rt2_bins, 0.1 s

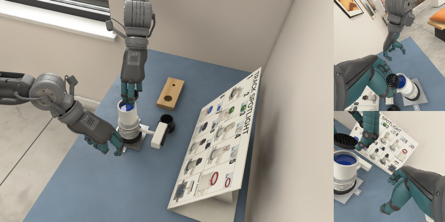R 542 -267 143, 1 0 -100, 97 23 1, 70, tips 15 4 124, 24 89 125, 6 89 125, -10 40 66. L 520 -106 210, 0 0 -100, -49 87 1, 42, tips 15 -18 124, 24 -76 125, 6 -75 125, -10 -42 56. Base. Camera 893 -536 788, -32 56 -76, 84 54 4

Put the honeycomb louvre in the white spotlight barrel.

0 128 128 128 128 128 128 68 128 128 128 128 128 128 128 128 128 128 128 128 127 125 123 129 129 128 183 128 128 128 128 128 128 128 128 128 128 128 128 128 128 128
